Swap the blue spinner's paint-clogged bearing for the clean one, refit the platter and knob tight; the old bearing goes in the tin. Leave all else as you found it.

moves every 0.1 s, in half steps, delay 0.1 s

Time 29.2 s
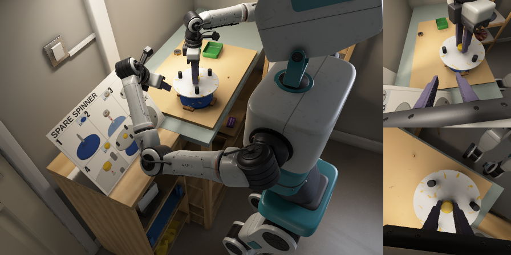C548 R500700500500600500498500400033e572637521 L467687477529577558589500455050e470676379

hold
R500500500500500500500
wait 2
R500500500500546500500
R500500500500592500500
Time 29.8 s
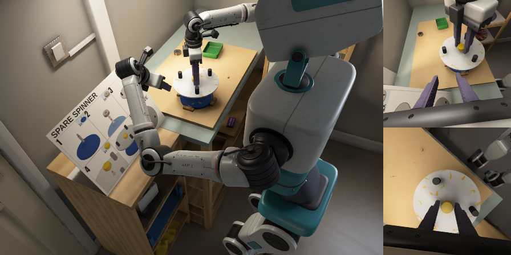C548 R500700500500600500504500400043e572637521 L467687477529577558589500455050e470676379

R500500500500608500500
R500500500500608500500
R500500500500610500500e500488498
R500500500500610500500
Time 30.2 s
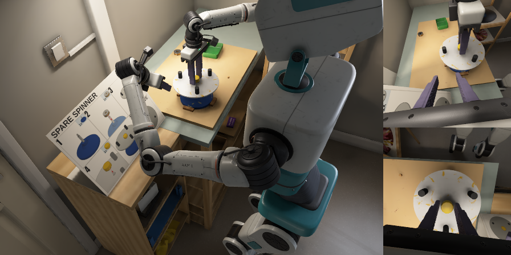C548 R500700500500600500438500421043e572637521 L467687477529577558589500455050e470676379

R500498500500610500500
R500500498498608500500
R500500500500608502500
R500500500500610500500
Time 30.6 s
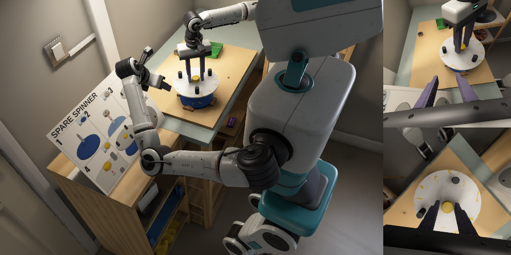C548 R500700500500600500400500492043e572635520 L467687477529577558589500455050e470676379

R500500500500610500500e500488498
R500500500500610500500
R500498500500608500500
R500500500498608500500
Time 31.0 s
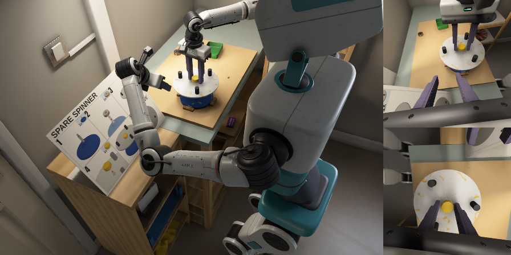C548 R500700500500600500426500568043e572633520 L467687477529577558589500455050e470676379

R500500500500610500500
R500500500500610500500e502486498
R500500500500608500500
R500500500500608500500
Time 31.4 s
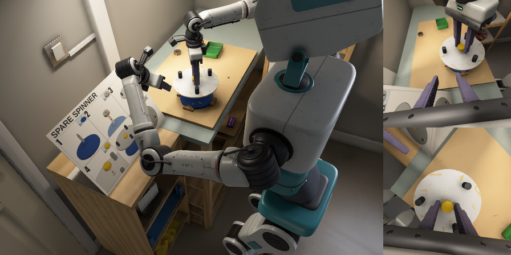C548 R500700500500600500499500600043e572632520 L467687477529577558589500455050e470676379

R500500500500610500500
R500500500500610500500
R500500500500608500500
R500500500500608500500e500484496
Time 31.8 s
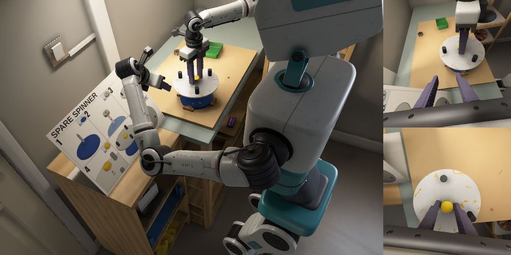C548 R500700500500600500573500568043e573630520 L467687477529577558589500455050e470676379

R500500500500610500500
R500500500500610500500
R500500500500610500500
R500500500500608500500
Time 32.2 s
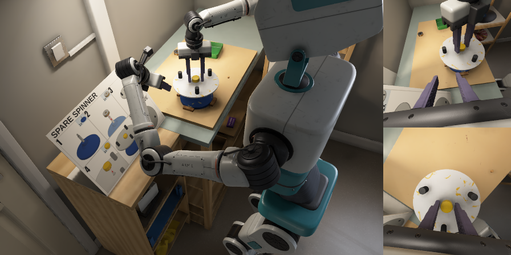C548 R500700500500600500600500493043e573627519 L467687477529577558589500455050e470676379

R500500500500608500500
R500500500498602500500e500484494
R500500500498564500500
R500498500500522500500
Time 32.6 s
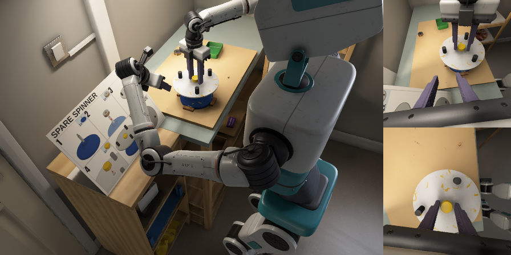C548 R500700500500600500565500424043e573625518 L467687477529577558589500455050e470676379

hold
R500500500500500500476
hold
hold
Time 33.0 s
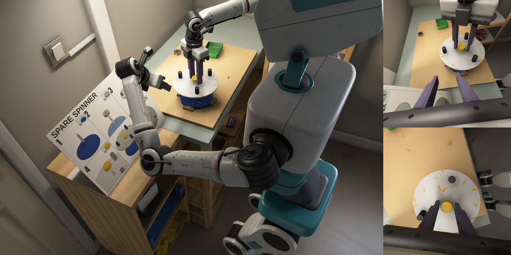C548 R500700500500600500556500417039e573624518 L467687477529577558589500455050e470676379

hold
hold
hold
R502500498500454500500
R502500498500408500500
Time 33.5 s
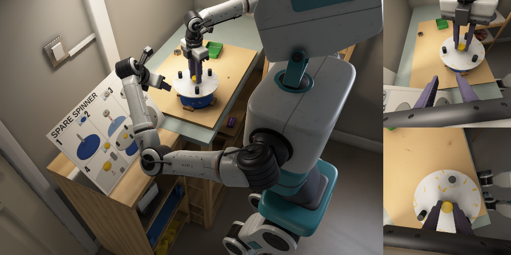C548 R500700500500600500556500417033e573624518 L467687477529577558589500455050e470676379

R502500498500392500500
R502500498500390500500
R502500498500388500500
R502500498500388500500
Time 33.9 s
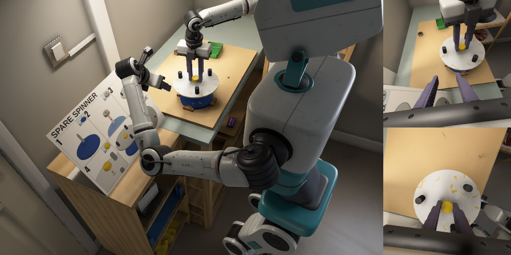C548 R500700500500600500597500477033e573627519 L467687477529577558589500455050e470676379

R502500498502390500500e500506502
R502500498502390500500
R502500498500388500500
R502500498500388500500
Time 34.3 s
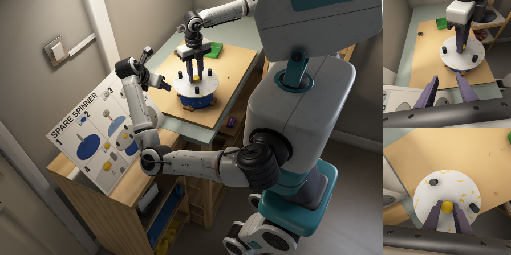C548 R500700500500600500583500556033e572629519 L467687477529577558589500455050e470676379

R502500498500390500500
R502500498500390500500
R502500498500388500500e498502500
R502500498500388500500
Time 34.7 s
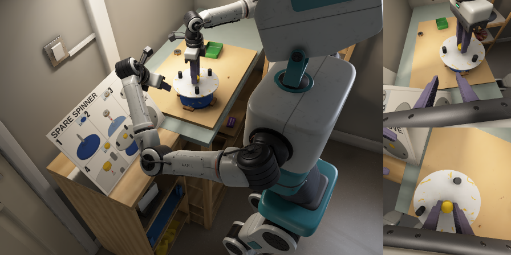C548 R500700500500600500516500599033e572632520 L467687477529577558589500455050e470676379

R502500498500390500500
R502500500500390500500
R502500500500388500500
R502500500502388500500
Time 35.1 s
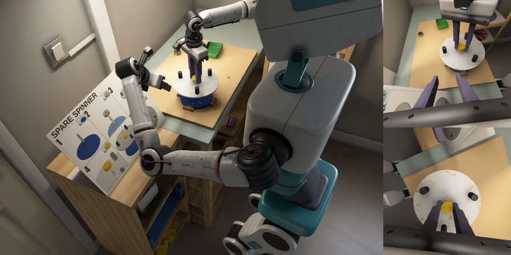C548 R500700500500600500438500578033e572633520 L467687477529577558589500455050e470676379

R502500500502390500500
R502500500500390500500e500500500
R502500500500390500500
R502500500502390502500
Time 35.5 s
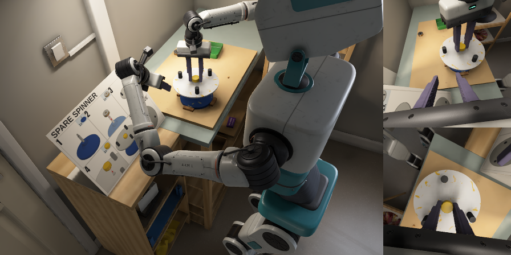C548 R500700500500600500400500497033e572635520 L467687477529577558589500455050e470676379

R502500500500390502500
R502500500500390500500
R502500500500390500500
R502500500500390500500
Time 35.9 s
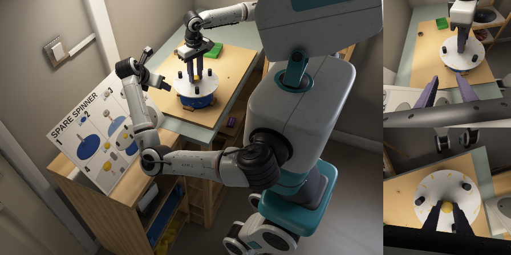C548 R500700500500600500427500431033e572636521 L467687477529577558589500455050e470676379

R502500500500392500500e500500500
R502500500500398500510
R502500500500436500509
R502500500500478500500
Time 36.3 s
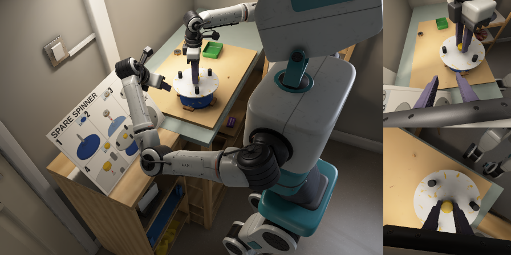C548 R500700500500600500499500400033e572637521 L467687477529577558589500455050e470676379

hold
R500500500
hold
hold
hold
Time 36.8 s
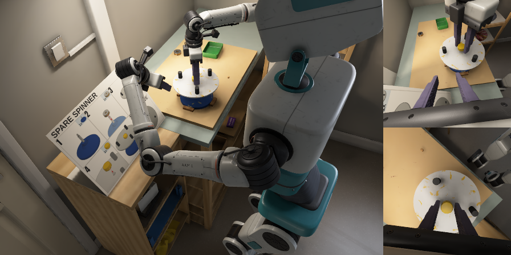C548 R500700500500600500508500400042e572637521 L467687477529577558589500455050e470676379

hold
R500500500500546500500
R500500500500590500500
R500500500500608500500
R500500500500610500500
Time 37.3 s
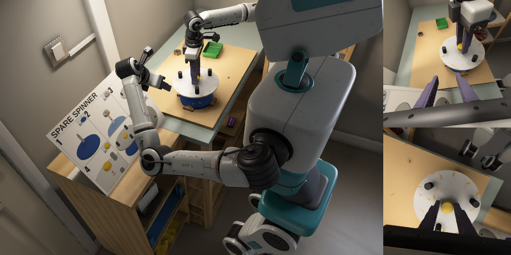C548 R500700500500600500466500406042e572637521 L467687477529577558589500455050e470676379

R500500500498608500500e504490500
R500500500498608500500
R498500500500610500500
R498500498500610500500
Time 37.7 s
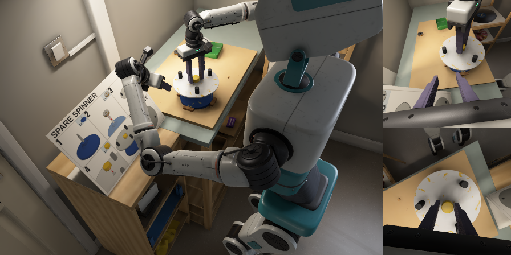C548 R500700500500600500408500461042e572636521 L467687477529577558589500455050e470676379

R500500500500610500500
R502500500500608500500e500488498
R500500500500608500500
R500500500500610500500
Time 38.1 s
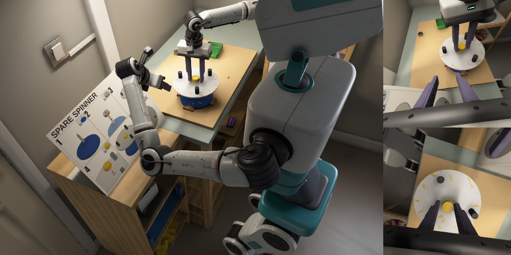C548 R500700500500600500409500541042e572634520 L467687477529577558589500455050e470676379

R500500500500610500500
R500500500500608500500
R500500500500608500500
R500500500500610500500e502488498
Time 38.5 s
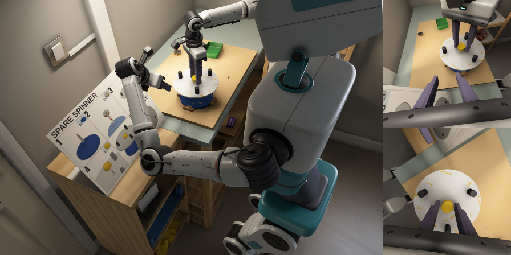C548 R500700500500600500468500595042e572633520 L467687477529577558589500455050e470676379

R500500500500610500500
R500500500500610502500
R500500500500608502500
R500500500500608500500e500484496
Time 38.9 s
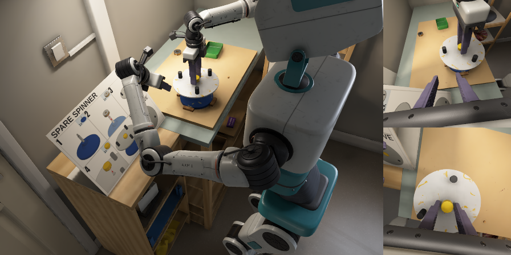C548 R500700500500600500548500588042e573631520 L467687477529577558589500455050e470676379

R500500500498610500500
R498498500500610500500
R500500500500608498500
R500500500500608500500
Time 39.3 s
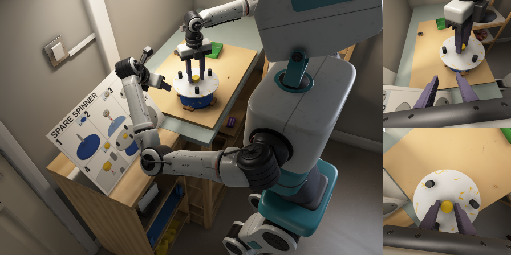C548 R500700500500600500597500525042e573628519 L467687477529577558589500455050e470676379

R500500500500610500500
R500500500500610500500
R500500500500610500500e498482494
R500500500498602500500
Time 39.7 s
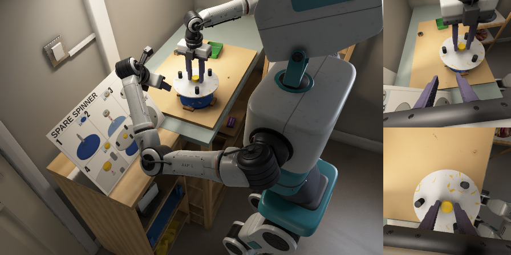C548 R500700500500600500578500437042e572625518 L467687477529577558589500455050e470676379

R500500500498562500500
R500500500500522500500
hold
R500500500500500500476
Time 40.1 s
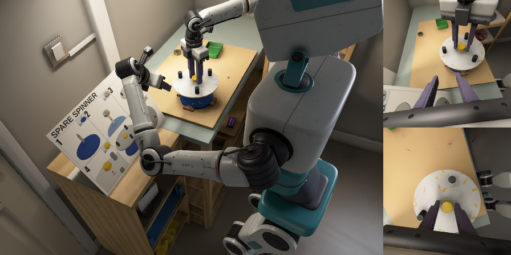C548 R500700500500600500557500418042e573624518 L467687477529577558589500455050e470676379

hold
hold
hold
hold
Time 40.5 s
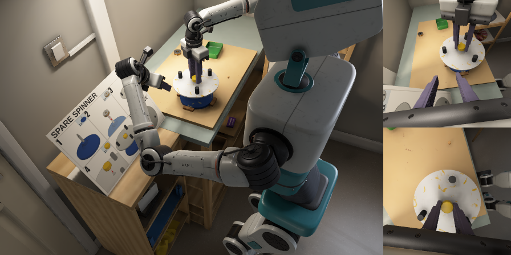C548 R500700500500600500557500418033e573624518 L467687477529577558589500455050e470676379

hold
R502500498500454500500
R502500498500408500500
R502500498500392500500
R502500498500390500500
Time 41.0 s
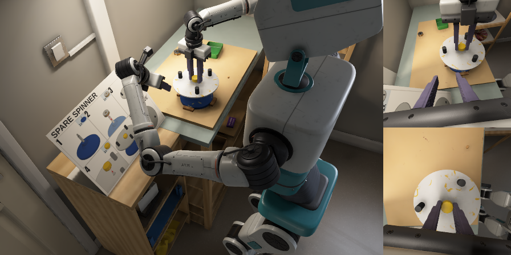C548 R500700500500600500586500449033e573626518 L467687477529577557589500455050e470676379

R502500498500388500500
R502500498500390500500
R502500498500390500500e502506502
R502500498500390502500
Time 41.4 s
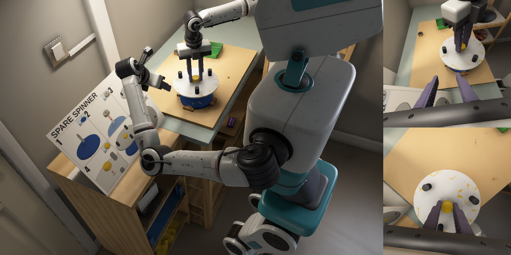C548 R500700500500600500596500529033e572629519 L467687477529577558589500455050e470676379

R502500498500390502500
R502500498500388500500
R502500498500388500500
R502500498500390500500
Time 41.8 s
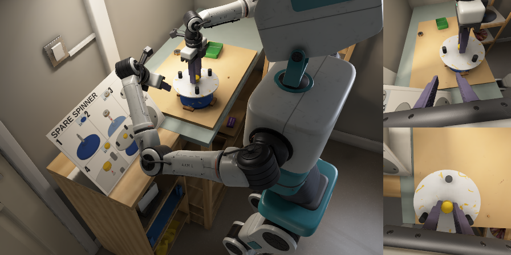C548 R500700500500600500544500590033e572631520 L467687477529577558589500455050e470676379

R502500498500390500500e504504502
R502500498500390500500
R502500498500390500500
R502500500500390500500
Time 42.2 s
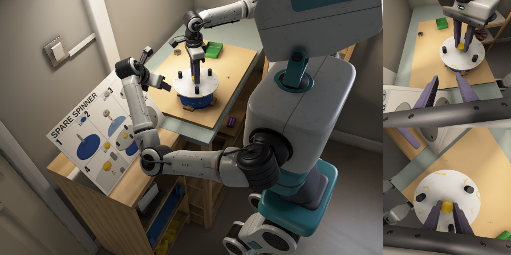C548 R500700500500600500464500593033e572632520 L467687477529577558589500455050e470676379

R502500500500388500500
R502500500500390500500
R502500500500390500500e500500500
R502500500500390500500
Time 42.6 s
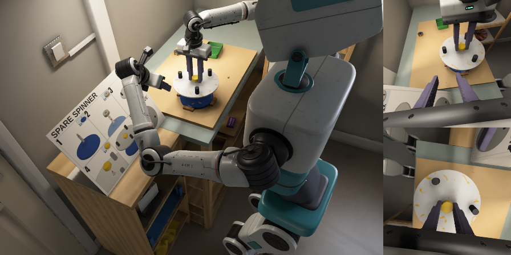C548 R500700500500600500407500537033e572635520 L467687477529577558589500455050e470676379

R502500500500390500500
R502500500500390500500
R502500500500390500500
R502500500500390500500
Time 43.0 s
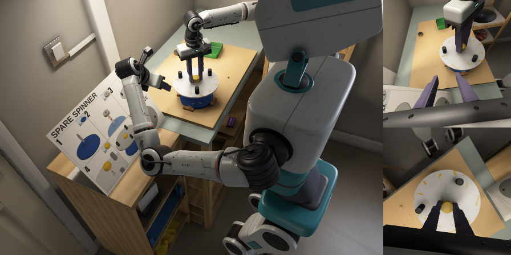C548 R500700500500600500410500457033e572636520 L467687477529577558589500455050e470676379

R502500500500390500500
R502500500500392500500e500498500
R502500500500392500500
R502500500500398500510
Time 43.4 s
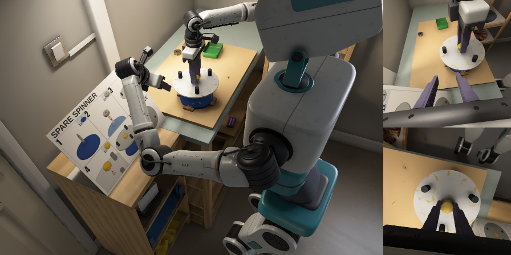C548 R500700500500600500470500405033e572637521 L467687477529577558589500455050e470676379

R502500500500436500500
R502500498500476500500
hold
R498500500
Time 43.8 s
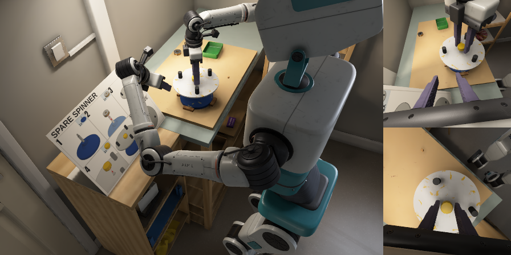C548 R500700500500600500509500400043e572637521 L467687477529577558589500455050e470676379

hold
hold
hold
R500500500500546500500
R500500500500592500500
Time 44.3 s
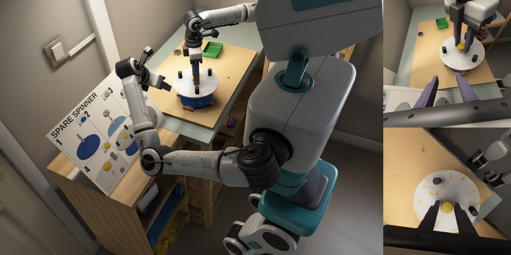C548 R500700500500600500509500400043e572638521 L467687477529577558589500455050e470676379

R500498500500608500500
R500500500500608500500
R500500500500610500500e504492500
R500500500500610500500
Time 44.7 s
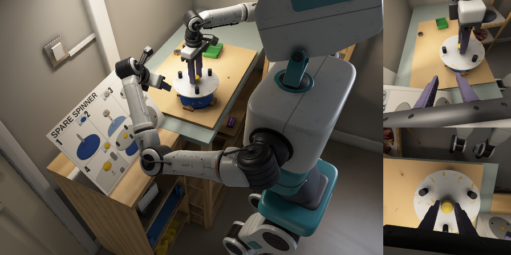C548 R500700500500600500439500421043e572637521 L467687477529577558589500455050e470676379

R500500500500610500500
R500500500500608502500
R500500500500608502500e506488500
R500500500498610500500
